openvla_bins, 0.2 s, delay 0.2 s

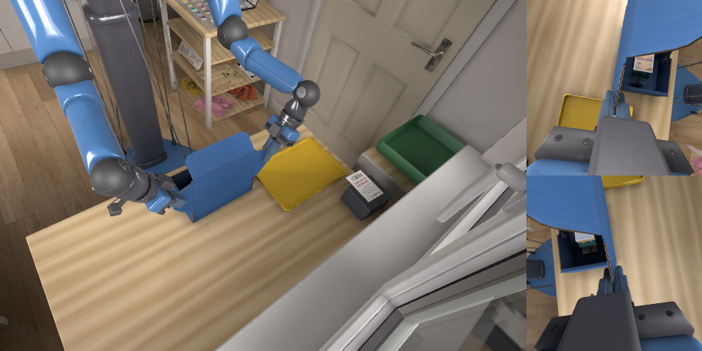R -225 67 758, 31 29 91, 61 67 -42, 7. L 7 -62 895, -52 75 42, -62 -66 42, 6. Base. Camera 834, 14 -59 -79

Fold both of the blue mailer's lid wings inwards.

125 124 132 123 147 148 0 123 125 130 130 112 105 0 128 128 128
